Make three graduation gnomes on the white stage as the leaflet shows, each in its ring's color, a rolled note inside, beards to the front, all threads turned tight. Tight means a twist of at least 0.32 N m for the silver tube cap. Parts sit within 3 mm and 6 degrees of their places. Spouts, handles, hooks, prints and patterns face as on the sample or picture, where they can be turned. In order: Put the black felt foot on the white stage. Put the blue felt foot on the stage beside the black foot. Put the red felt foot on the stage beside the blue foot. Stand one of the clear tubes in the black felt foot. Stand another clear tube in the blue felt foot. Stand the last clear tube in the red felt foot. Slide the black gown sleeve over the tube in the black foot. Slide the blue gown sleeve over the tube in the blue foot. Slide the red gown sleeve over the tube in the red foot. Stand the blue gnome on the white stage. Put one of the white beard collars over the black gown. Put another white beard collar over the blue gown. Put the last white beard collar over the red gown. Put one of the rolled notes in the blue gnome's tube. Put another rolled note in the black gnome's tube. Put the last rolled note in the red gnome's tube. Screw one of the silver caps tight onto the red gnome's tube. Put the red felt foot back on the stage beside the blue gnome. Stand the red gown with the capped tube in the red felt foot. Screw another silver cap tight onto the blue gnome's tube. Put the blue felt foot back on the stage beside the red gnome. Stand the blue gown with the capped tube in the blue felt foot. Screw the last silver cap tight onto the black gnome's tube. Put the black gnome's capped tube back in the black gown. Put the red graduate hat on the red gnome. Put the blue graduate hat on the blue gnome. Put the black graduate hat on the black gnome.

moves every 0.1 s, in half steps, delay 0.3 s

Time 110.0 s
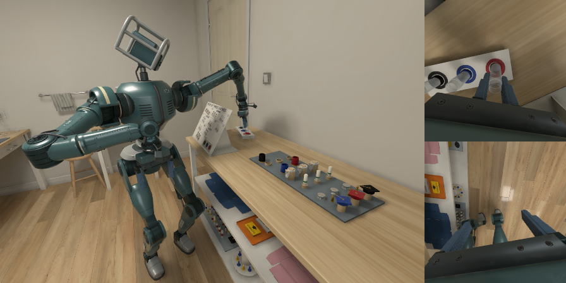C520 R444601405500600499427500432110e374554382 L561604595510599496464500407025e533505542

hold
hold
hold
L500508500
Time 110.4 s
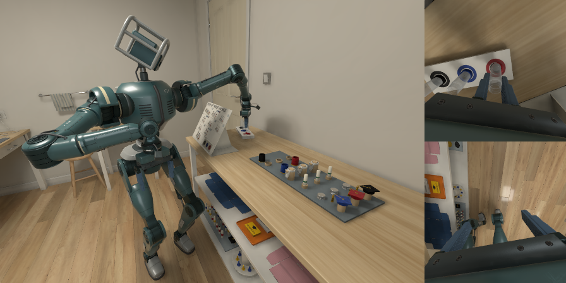C520 R444601405500600499427500432110e374554382 L562604595502600499464500407024e535509538

hold
L500504500
L500500500
L500498502
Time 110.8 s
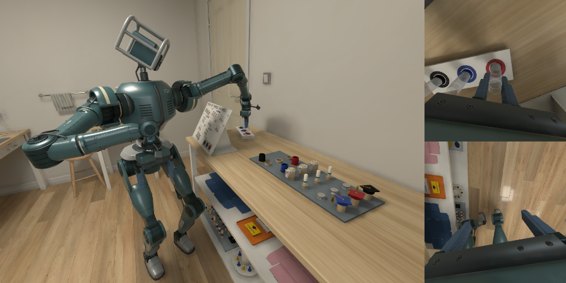C520 R444601405500600499427500432110e374554382 L562605595503600499464500407024e535509538

L499500504
L499500506
L499502508
L499502508
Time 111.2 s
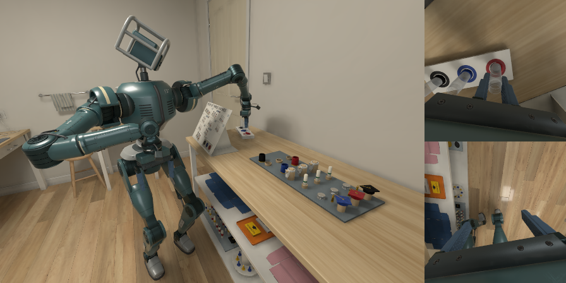C520 R444601405500600499427500432110e374554382 L562604595502600499464500407024e535509538

L499502508
L501502506
hold
hold
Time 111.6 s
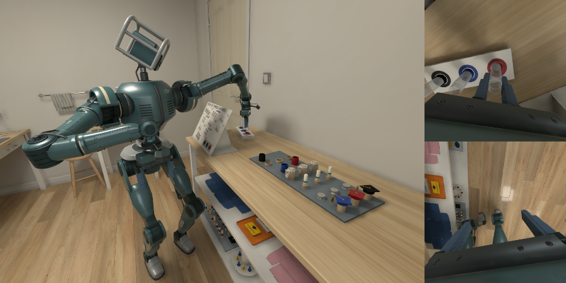C520 R444601405500600499427500432110e374554382 L562604596503600499464500407024e535509539

hold
L500502500502500502500
L500502498503500507500
L499502496505500511500
L499502494505500511500
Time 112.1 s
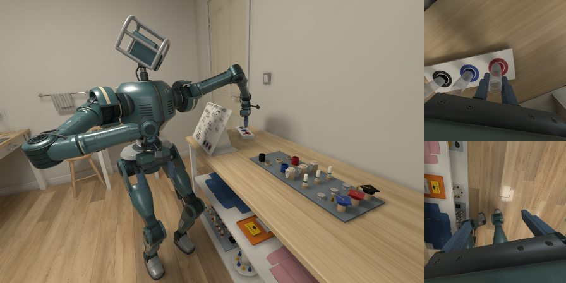C520 R444601405500600499427500432110e374554382 L562604597502600499464500407024e535509540

L497504492504500513500
L499504494504500513500
L499502494503500510500
L499502494501500508500
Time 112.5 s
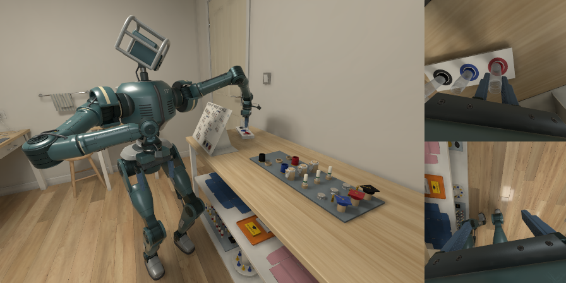C520 R444601405500600499427500432110e374554382 L562604596497600502464501407024e536511537

L501502496501500506500
hold
hold
hold
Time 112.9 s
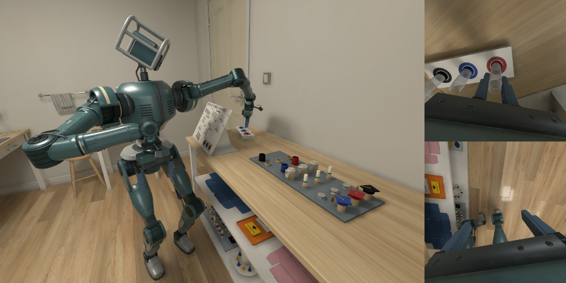C520 R444601405500600499427500432110e374554382 L562604595490599505464501407024e536514534

L500502500
L504502503
L506502503
L507502505
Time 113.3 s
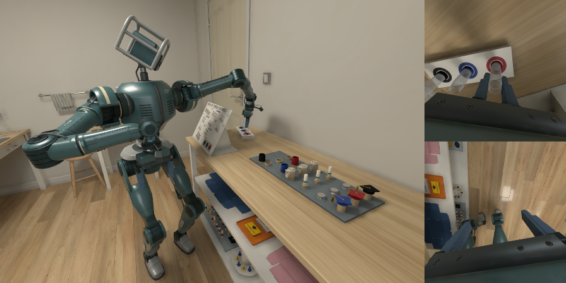C520 R444601405500600499427500432110e374554382 L562604594489599505464501407024e537515534

hold
L503502505
L504498503
L502496502
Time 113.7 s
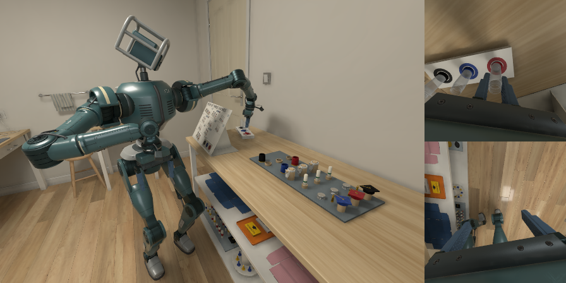C520 R444601405500600499427500432110e374554382 L563604595488599504464500407024e537516535

L500494500
L500492498
L498490498
L496488499
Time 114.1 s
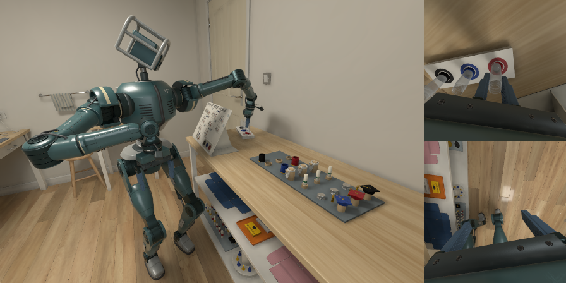C520 R444601405500600499427500432110e374554382 L563604595488599505464500407024e537516535

L496488499
L498490498
L498494498
hold
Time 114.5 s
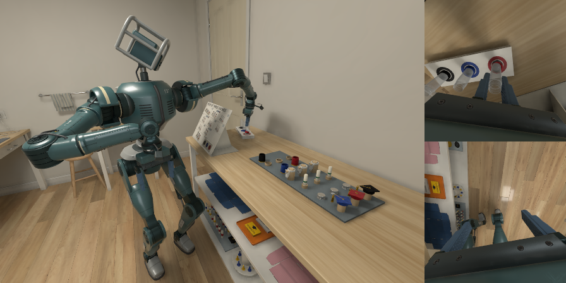C520 R444601405500600499427500432110e374554382 L563601595488599505464500407024e536514534

hold
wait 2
L498502498507500493500e495486489
L495506495514500488500
L491506493515500482500
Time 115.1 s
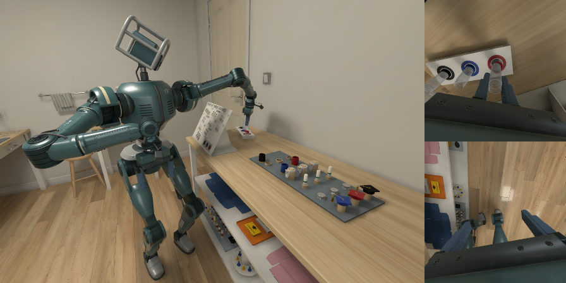C520 R444601405500600499427500432110e374554382 L562600595488599505464500407024e536514533

L491508495513500478500
L492508497509500479500
L492510497506500485500
L496510497505500493500
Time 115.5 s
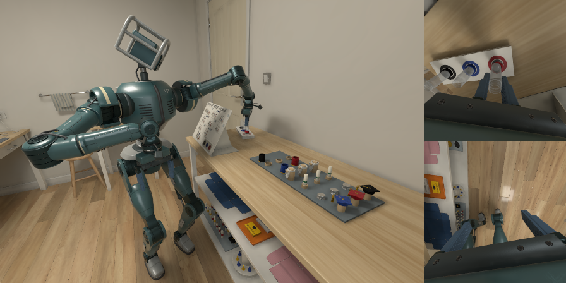C520 R444601405500600499427500432110e374554382 L561601594497599512465510407024e535510529

L498510500
L502508502
L504506503
L502504500
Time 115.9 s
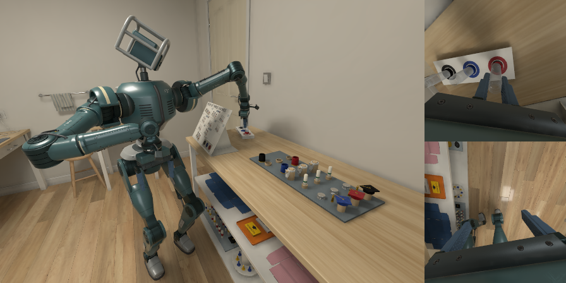C520 R444601405500600499427500432110e374554382 L560603593508598517466519408024e533505528

L500504500500500498500
L498504500503500494500
L496506497503500490500
L496504497
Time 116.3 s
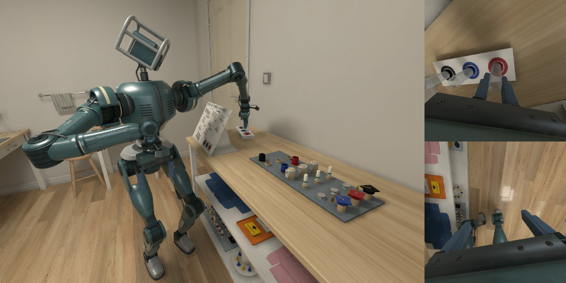C520 R444601405500600499427500432110e374554382 L560605594508598518466520408024e533507528

hold
hold
L498500498500500502500
L496500497
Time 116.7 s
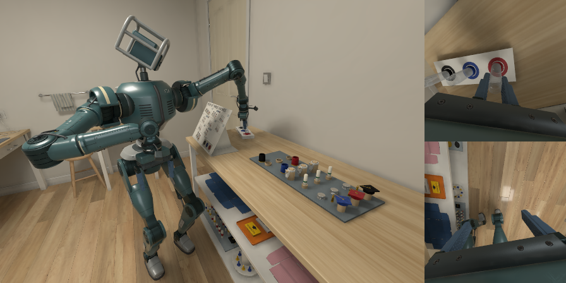C520 R444601405500600499427500432110e374554382 L560605593513597520468523408024e532504529

L494500497497500504500
L494500499497500508500
L500500500492500517500
L508498503488500525500
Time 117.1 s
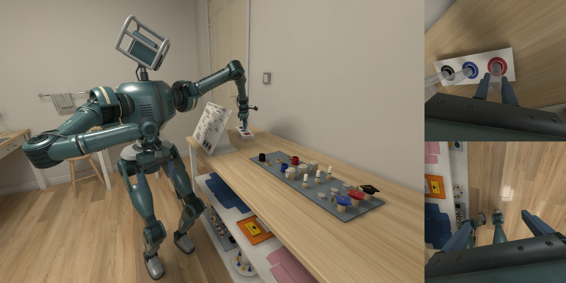C520 R444601405500600499427500432110e374554382 L560605593513597520467523408024e532504529

L509500505486500528500
L509500505488500527500
L507500505489500521500
L505500505492500515500
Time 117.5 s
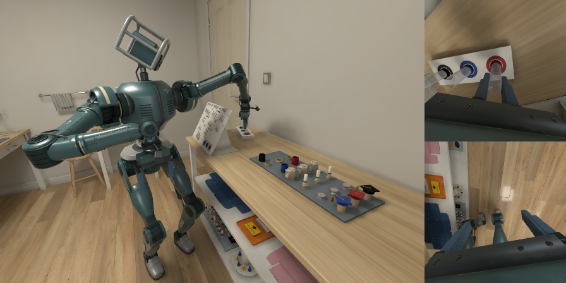C520 R444601405500600499427500432110e374554382 L560605593502599514465514407024e534509528

L504500503497500508500
hold
L500500500500500500500
hold
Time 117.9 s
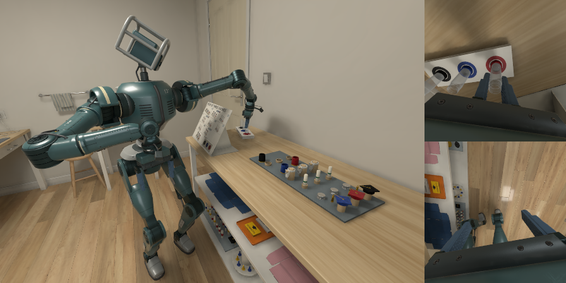C520 R444601405500600499427500432110e374554382 L561605594485599506464501407024e537517533

L500502500
L502504500
L502508500
L500512500
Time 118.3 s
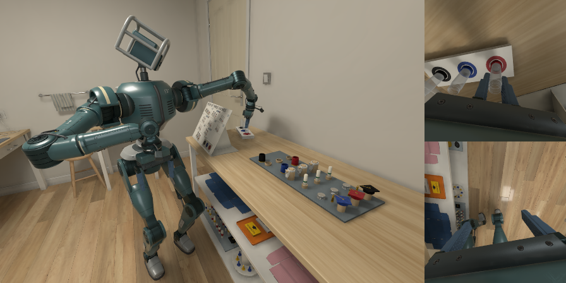C520 R444601405500600499427500432110e374554382 L562605594484599506464500407024e537517533

L500514500
hold
L500506500
hold
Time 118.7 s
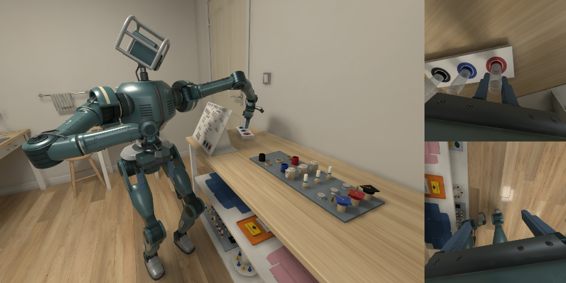C520 R444601405500600499427500432110e374554382 L562606594484599506464500407024e537518533

hold
L500506500e499498504
L500510500e499498506
L500510500
L500512500
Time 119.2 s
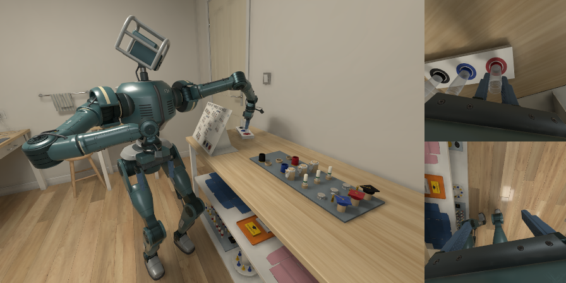C520 R444601405500600499427500432110e374554382 L562607594484599506464500407024e538518534

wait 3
L500506500
L500500500500500502518
hold
hold
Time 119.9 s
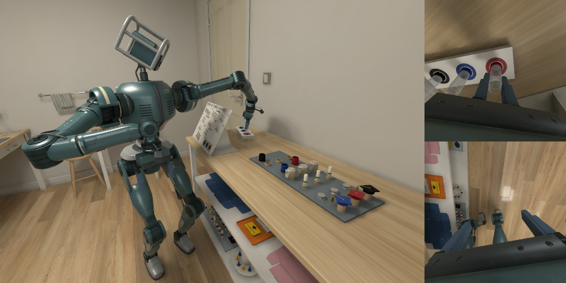C520 R444601405500600499427500432110e374554382 L562607594485599506464500407024e537518534

hold
L500496500
L500476500
L500452498500500498506
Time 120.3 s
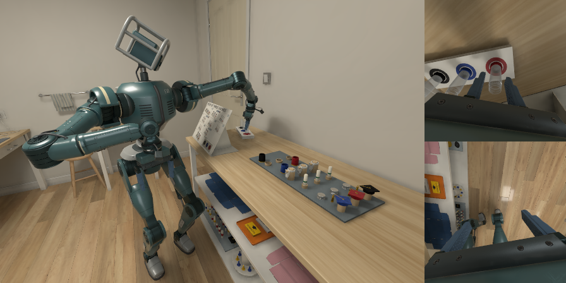C520 R444601405500600499427500432110e374554382 L562607594484598506464500407042e537518534

L503438492499500494500
L508438483497500492500
L517454452495500491500e482456467
L525472421495500489500
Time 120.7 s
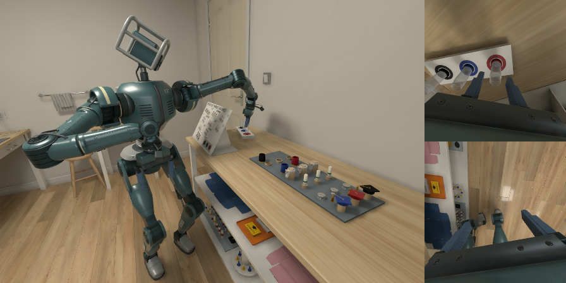C520 R444601405500600499427500432110e374554382 L562601594485599506464501407048e537515533

L531490395495500489500
L532502385495500489500
L533510379495500489500e476490428
L529514379495500491500e473492432
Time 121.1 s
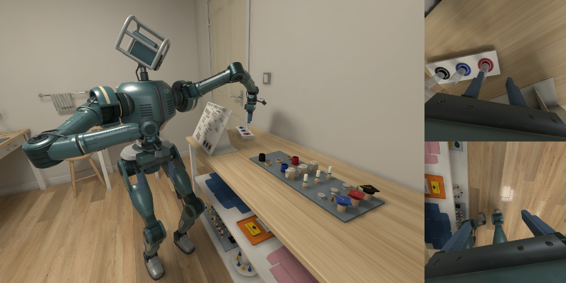C520 R444601405500600499427500432110e374554382 L566592582493600503464501407048e533507525

L519514378497500495500e470498429
L511516378e468506427
L503516379
L497514378
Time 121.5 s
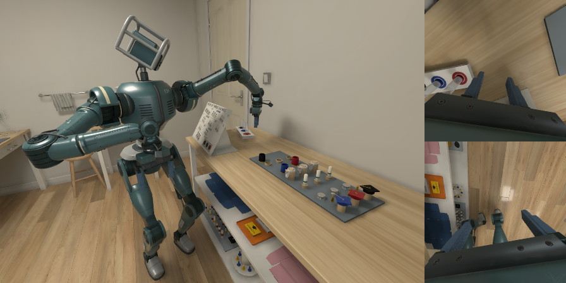C520 R444601405500600499427499432110e374554382 L572594556500600500464500407048e528504510

L491514380
L487514379e452508437
L483514380e448508440
L478514382e445510444
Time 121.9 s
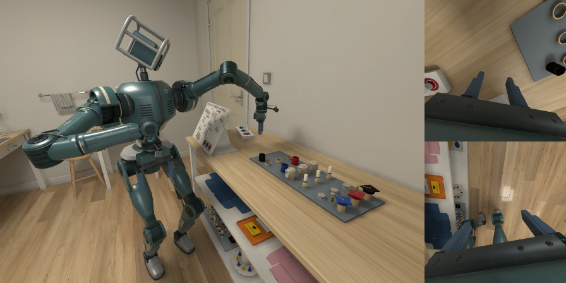C520 R444601405500600499427499432110e374554382 L572597530500600500464500407048e520506493

L474516383e445512448
L473516389
L476520410
L482526431
